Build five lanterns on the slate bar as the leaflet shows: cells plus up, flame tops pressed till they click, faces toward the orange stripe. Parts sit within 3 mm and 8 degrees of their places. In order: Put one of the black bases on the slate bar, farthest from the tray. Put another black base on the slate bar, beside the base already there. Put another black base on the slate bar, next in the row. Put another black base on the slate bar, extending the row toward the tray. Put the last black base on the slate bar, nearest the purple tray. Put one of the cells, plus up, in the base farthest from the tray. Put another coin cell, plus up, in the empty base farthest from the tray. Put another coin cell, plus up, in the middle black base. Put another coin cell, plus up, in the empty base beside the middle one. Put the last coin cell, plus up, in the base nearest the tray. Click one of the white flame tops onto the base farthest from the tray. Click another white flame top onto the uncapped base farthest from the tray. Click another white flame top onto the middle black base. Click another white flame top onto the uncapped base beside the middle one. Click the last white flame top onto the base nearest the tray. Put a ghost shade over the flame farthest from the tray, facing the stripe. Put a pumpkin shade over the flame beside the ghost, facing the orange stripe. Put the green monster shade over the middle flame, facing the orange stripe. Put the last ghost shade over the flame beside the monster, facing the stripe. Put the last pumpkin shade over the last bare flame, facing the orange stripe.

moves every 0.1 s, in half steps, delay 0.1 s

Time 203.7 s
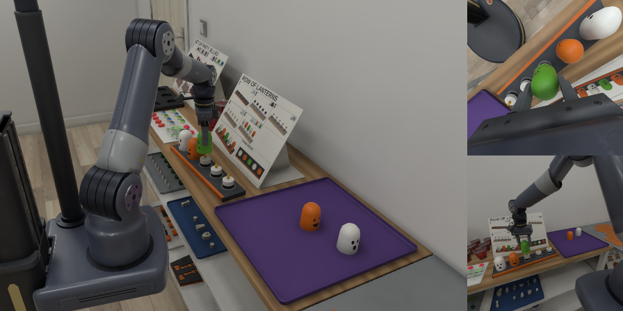C529 R478658555501600500489501599051e452559486

R504528498500502500500
R504542498
R501548497
R499548498
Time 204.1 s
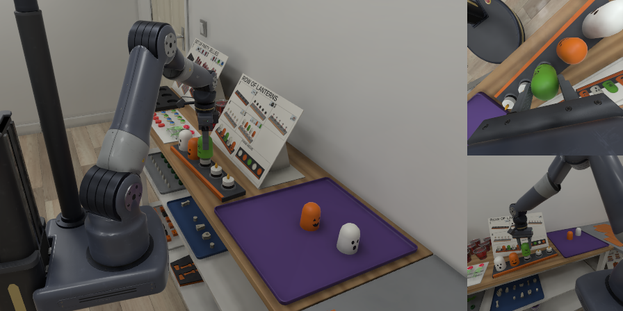C529 R479663555501600499490501600051e453560489

R499542498
R499528498
R499516498
hold
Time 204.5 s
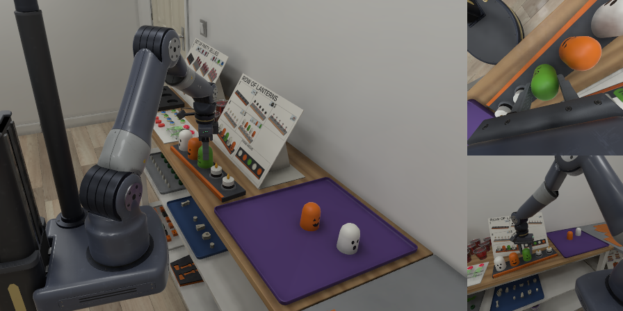C529 R479673555501600499490501599051e454564493

hold
hold
R501500497502500499510
hold
hold
